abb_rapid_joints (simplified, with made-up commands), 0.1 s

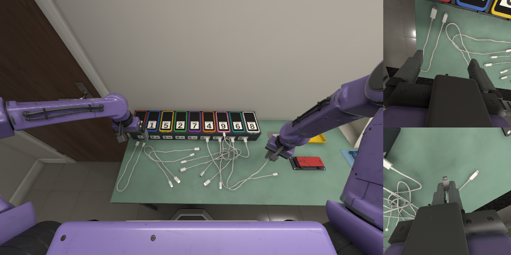R joints 132 16 -14 114 4 -18 19, 405 -378 891, 0 0 -100, -57 -82 0, 11. L joints 122 53 41 113 -59 -74 70, 461 258 977, 0 0 -100, 0 -100 0, 94. Torso joints 837. Base. Head 0 55. Camera 123 0 1542, 57 0 -82, 0 -100 0
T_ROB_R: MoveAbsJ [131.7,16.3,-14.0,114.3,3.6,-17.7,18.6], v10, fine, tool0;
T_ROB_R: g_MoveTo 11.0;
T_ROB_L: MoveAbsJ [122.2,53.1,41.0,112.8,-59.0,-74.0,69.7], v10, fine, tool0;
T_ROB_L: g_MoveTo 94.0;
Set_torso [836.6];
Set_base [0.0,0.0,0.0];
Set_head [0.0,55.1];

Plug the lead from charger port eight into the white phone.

T_ROB_R: MoveAbsJ [127.9,14.7,-8.3,105.3,-0.6,-24.3,13.0], v400, fine, tool0;
T_ROB_R: g_MoveTo 0.0;
T_ROB_L: MoveAbsJ [122.1,53.1,41.0,112.7,-58.9,-74.0,69.6], v10, fine, tool0;
Set_base [-0.1,0.0,0.0];
